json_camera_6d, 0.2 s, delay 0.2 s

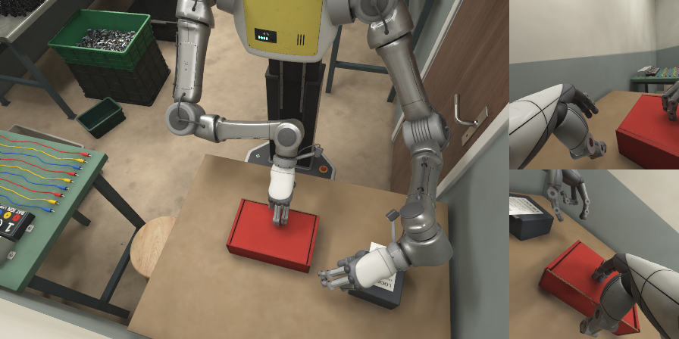R 90 113 952, 6 57 82, -27 80 -54, 81, tips 11 3 134, 25 99 135, 6 101 135, -11 44 71. L 199 254 805, -49 33 81, 74 -33 59, 55, tips 13 -15 134, 25 -86 136, 7 -86 135, -11 -44 72. Base. Camera 1808, -7 -53 -84
{"right": {"position": [0.090, 0.113, 0.952], "rotation": [0.960, 0.190, -0.205, -0.273, 0.798, -0.538], "gripper": 0.081, "thumb": [0.011, 0.003, 0.134], "index": [0.025, 0.099, 0.135], "middle": [0.006, 0.101, 0.135], "ring": [-0.011, 0.044, 0.071]}, "left": {"position": [0.199, 0.254, 0.805], "rotation": [-0.461, -0.884, 0.079, 0.738, -0.332, 0.588], "gripper": 0.055, "thumb": [0.013, -0.015, 0.134], "index": [0.025, -0.086, 0.136], "middle": [0.007, -0.086, 0.135], "ring": [-0.011, -0.044, 0.072]}, "base": [0.000, 0.000, 0.000]}

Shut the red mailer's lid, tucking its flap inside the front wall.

{"right": {"position": [0.089, 0.106, 0.941], "rotation": [0.960, 0.192, -0.202, -0.273, 0.793, -0.545], "gripper": 0.080, "thumb": [0.011, 0.003, 0.134], "index": [0.025, 0.099, 0.135], "middle": [0.007, 0.097, 0.136], "ring": [-0.011, 0.044, 0.070]}, "left": {"position": [0.199, 0.255, 0.806], "rotation": [-0.460, -0.884, 0.078, 0.738, -0.332, 0.587], "gripper": 0.054, "thumb": [0.013, -0.015, 0.134], "index": [0.025, -0.086, 0.136], "middle": [0.007, -0.086, 0.135], "ring": [-0.011, -0.044, 0.071]}, "base": [0.000, 0.000, 0.000]}
